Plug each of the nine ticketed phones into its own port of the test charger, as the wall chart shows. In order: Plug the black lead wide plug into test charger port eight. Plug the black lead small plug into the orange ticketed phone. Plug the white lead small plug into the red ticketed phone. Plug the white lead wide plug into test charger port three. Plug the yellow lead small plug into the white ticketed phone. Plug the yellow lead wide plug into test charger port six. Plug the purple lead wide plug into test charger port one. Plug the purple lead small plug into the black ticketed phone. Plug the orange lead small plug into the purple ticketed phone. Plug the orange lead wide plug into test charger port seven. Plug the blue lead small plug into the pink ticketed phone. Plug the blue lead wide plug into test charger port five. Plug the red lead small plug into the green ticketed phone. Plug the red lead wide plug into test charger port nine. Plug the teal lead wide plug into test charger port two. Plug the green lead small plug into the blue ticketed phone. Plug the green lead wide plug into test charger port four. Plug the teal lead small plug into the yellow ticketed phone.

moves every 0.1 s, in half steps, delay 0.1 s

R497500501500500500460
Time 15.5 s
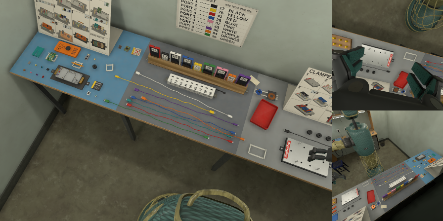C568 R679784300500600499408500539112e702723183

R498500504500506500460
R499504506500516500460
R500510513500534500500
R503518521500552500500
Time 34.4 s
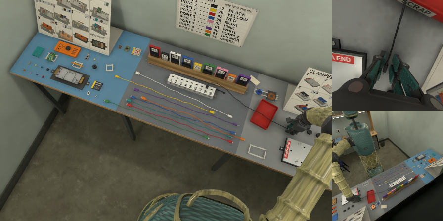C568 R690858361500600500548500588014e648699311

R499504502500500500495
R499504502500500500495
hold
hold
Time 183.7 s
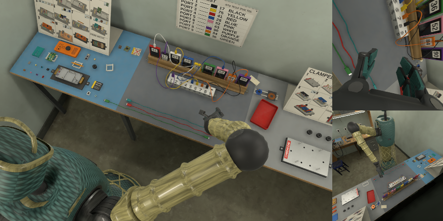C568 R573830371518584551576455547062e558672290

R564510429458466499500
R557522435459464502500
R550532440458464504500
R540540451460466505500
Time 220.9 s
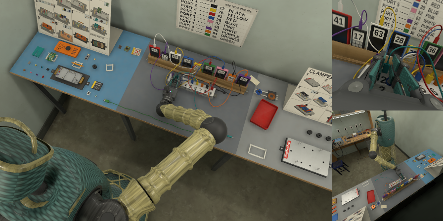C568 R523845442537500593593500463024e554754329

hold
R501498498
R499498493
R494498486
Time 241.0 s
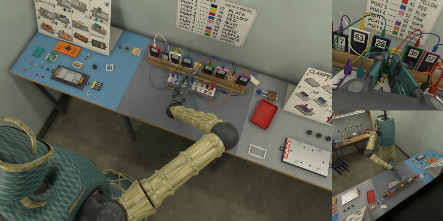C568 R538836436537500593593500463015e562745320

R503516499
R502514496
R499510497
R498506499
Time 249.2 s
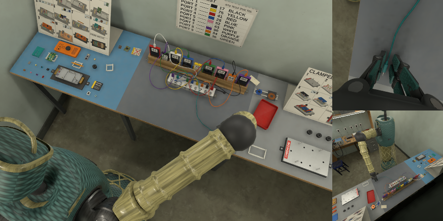C568 R595858354500600500532500595018e560694308

R500502500500500500490
hold
hold
R501502498
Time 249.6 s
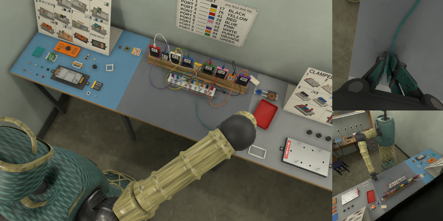C568 R595858353500600500532500595008e560694308

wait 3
R500494500
R500484500
R498460504505506498500
R496436512513514496500e490444470
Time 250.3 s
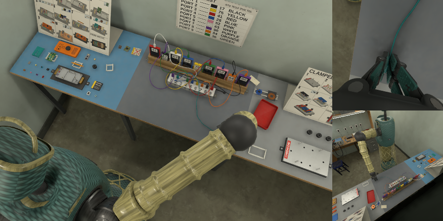C568 R595857353500600500532500595008e560693307

R493414523521522495500e486428462
R488406530528528494500e477422462
R478412540532532494500e471426468
R466424550534534495500e470436480
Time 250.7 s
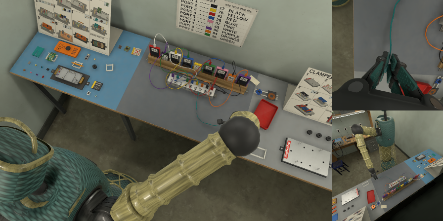C568 R593837359507598518549481585008e556678300

R451438563533534496500e467450499
R436452571534532499500
R429460574535530502500
R427460575537528503500
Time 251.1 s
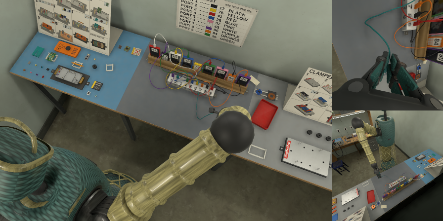C568 R581824373516590540568461562008e548666300

R426460577536528504500e484490510
R428462578538526505500e492498507
R429462581538524508500
R432462582538524508500
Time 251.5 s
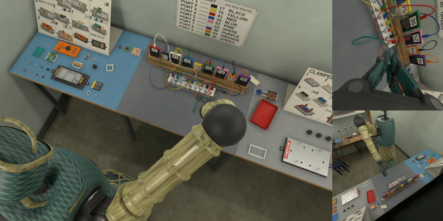C568 R565816390523577559580450534008e543663304

R442462585540522509500
R450464591541520512500e527540509
R460464594540518513500
R465464597540518513500
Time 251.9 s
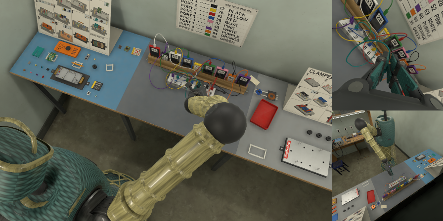C568 R553807410530560575587451504008e545668307

R471466599542516514500
R476472598544514515500e538582521
R489480598546512516500e538594526
R505490597547510517500e541610525
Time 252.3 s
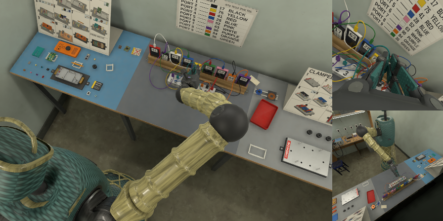C568 R547800431534539586591464480008e551681311

R518506589547508519500e540622522
R523522579545506518500e532630525
R522536560543504517500
R521548539538502514500
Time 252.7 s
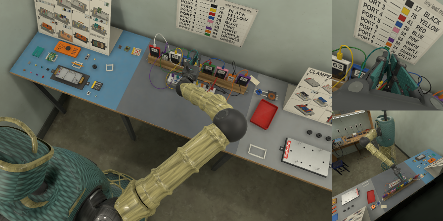C568 R550802450537514592593487465008e558705318

R516550521527500509500
R508546511515500505500
R502534505508500502500
R499520502
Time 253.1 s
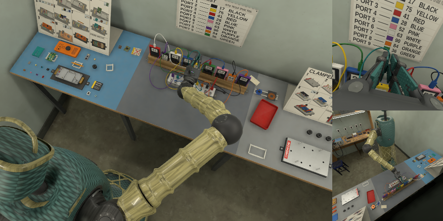C568 R553812455537501593593500463008e560726321

hold
hold
hold
R500500500
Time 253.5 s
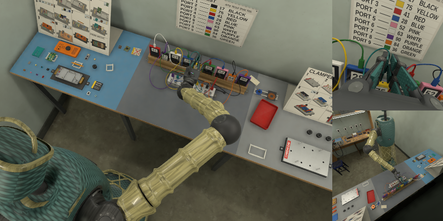C568 R553814455537500593593500463008e560729322

hold
hold
hold
hold
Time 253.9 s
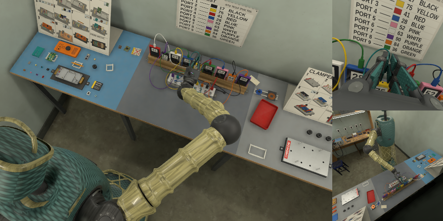C568 R553814455537500593593500463008e560729321

R501500498
hold
R503508499
R503516499
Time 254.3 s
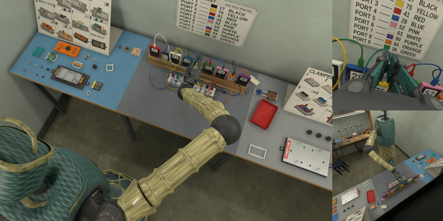C568 R553814454537500593593500463008e560729321

R505522498
R503522499
R498518499
R497512501
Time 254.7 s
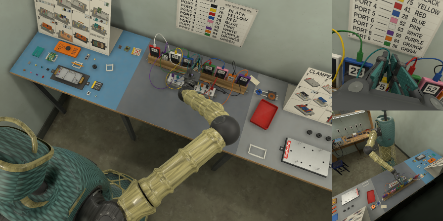C568 R554819454537500593593500463008e560732322

R501512498
R501514498
R500518500497500501500e494502508
R499522502
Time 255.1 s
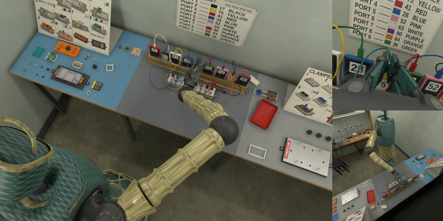C568 R554821454537499593593500463008e560735322

R500520500
R500522496495500502500
R499522497
R500514500497500501500
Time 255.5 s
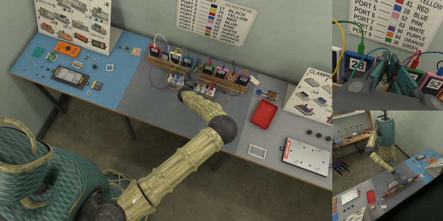C568 R554823454537500593593500463008e559735324

R498508499
R499504497500500500500
R501502498
R498502499
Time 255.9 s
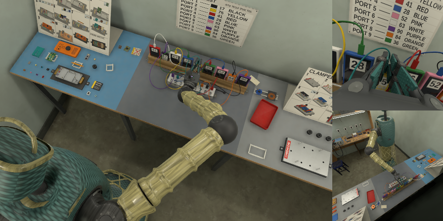C568 R554823454537499593593500463008e559735323

hold
R501502498
hold
R498502499
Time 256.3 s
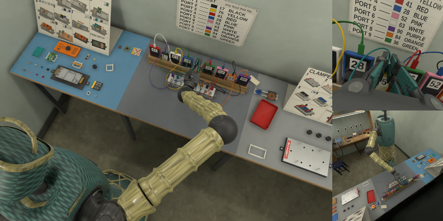C568 R554823454537500593593500463008e559735323

R497502501500500500512
R500502500
hold
R498498499
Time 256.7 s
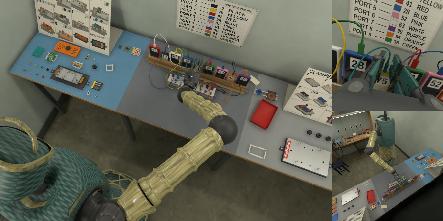C568 R554824454537500593593500463020e559736323

hold
R497498496
R495498488
R488494474
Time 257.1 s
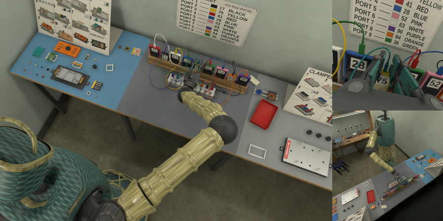C568 R554824454537500593593500463020e559736323

R485490459
R477488439
R469484424
R463484412e525472459
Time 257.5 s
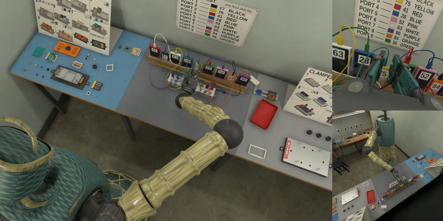C568 R549821442537500593593500463020e563733318

R461486404
R457486403
R455490402500500500540
R451490406500500500540e517490466
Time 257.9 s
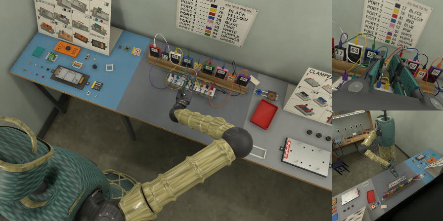C568 R540818421537500593593500463020e569728308

R446488411501500498540e513492473
R444488420501500498540e510500480
R444490432503500499540e504508491
R457494452503500499536
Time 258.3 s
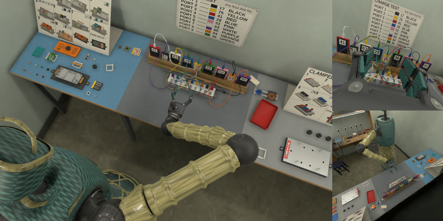C568 R529816402537500593593500463087e572726301

R472498471500500500500
R487498487
hold
hold
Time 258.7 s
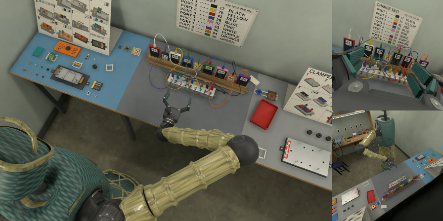C568 R524815396537500593593500463112e573727300

hold
R497500501
hold
hold
R500500500
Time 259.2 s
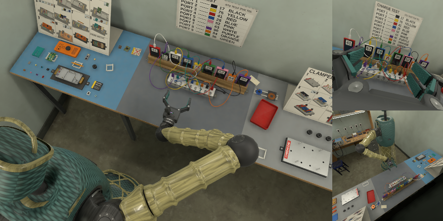C568 R524815396537500593593500463112e573727301

hold
hold
hold
hold
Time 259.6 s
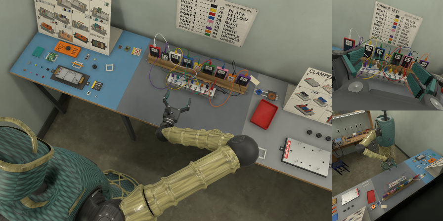C568 R524815396537500593593500463112e573727301

hold
hold
hold
hold
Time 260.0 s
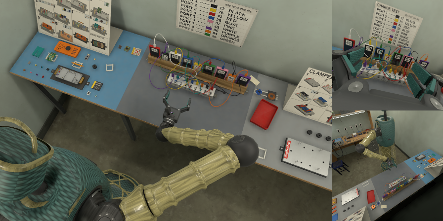C568 R524815396537500593593500463112e573727301

done
